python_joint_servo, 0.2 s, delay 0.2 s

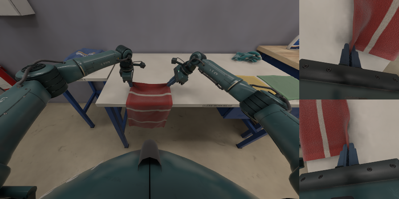R joints 69 28 -61 62 -90 74 -67, 622 -122 863, 15 54 -83, 98 0 18, 3. L joints 87 18 -89 60 -99 80 -48, 623 119 859, 17 0 -99, -99 1 -17, 3. Torso joints 319. Base. Head 0 46. Camera 110 0 1248, 70 0 -72, 0 -100 0
right.servo_j([1.211, 0.484, -1.056, 1.080, -1.572, 1.298, -1.169])
right.gripper.move(0.003)
left.servo_j([1.511, 0.311, -1.562, 1.040, -1.728, 1.405, -0.843])
left.gripper.move(0.003)
torso.move(0.319)
base.move(0.000, 0.000, 0.000)
head.move(0.001, 0.798)

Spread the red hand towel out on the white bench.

right.servo_j([1.211, 0.485, -1.056, 1.082, -1.573, 1.296, -1.169])
right.gripper.move(0.000)
left.servo_j([1.511, 0.312, -1.562, 1.043, -1.730, 1.403, -0.842])
left.gripper.move(0.000)
head.move(-0.001, 0.798)
